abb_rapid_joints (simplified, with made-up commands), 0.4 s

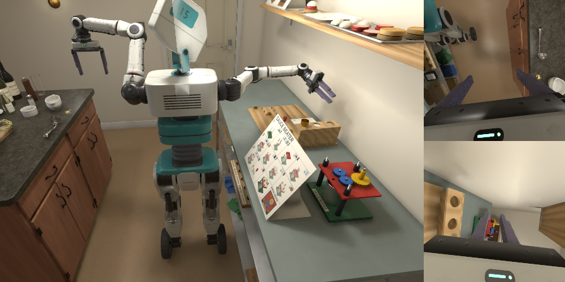R joints 86 27 86 70 28 66 -8, 68 -784 284, -89 -32 -32, -33 -1 94, 32. L joints 138 -8 93 86 43 97 101, 328 504 383, 0 0 -100, 0 100 0, 128. Torso joints 397. Base. Camera -1086 -48 835, 82 -7 -56, -8 -100 -1
T_ROB_R: MoveAbsJ [86.1,27.4,85.7,70.1,28.0,66.1,-7.7], v10, fine, tool0;
T_ROB_R: g_MoveTo 32.4;
T_ROB_L: MoveAbsJ [138.0,-8.5,93.2,85.9,43.0,97.2,100.9], v10, fine, tool0;
T_ROB_L: g_MoveTo 128.0;
Set_torso [396.8];
Set_base [0.0,0.0,0.0];

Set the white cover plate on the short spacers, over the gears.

T_ROB_R: MoveAbsJ [85.9,27.6,85.8,69.9,28.0,66.0,-7.6], v80, fine, tool0;
T_ROB_L: MoveAbsJ [137.5,-8.5,93.4,85.3,43.2,97.4,101.5], v40, fine, tool0;
Set_base [8.4,0.2,1.8];
